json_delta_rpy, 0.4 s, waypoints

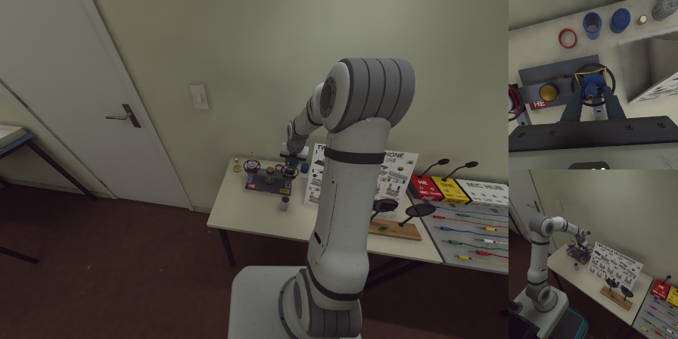R 583 -20 169, 20 -6 -98, -29 -96 0, 32. Base. Camera 4 151 739, 69 0 -72, 1 -100 0

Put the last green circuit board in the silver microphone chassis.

{"arm": {"position": {"x": -6.7, "y": -3.5, "z": 42.7}, "rotation": {"roll": 0.0, "pitch": -0.1, "yaw": 0.2}}}
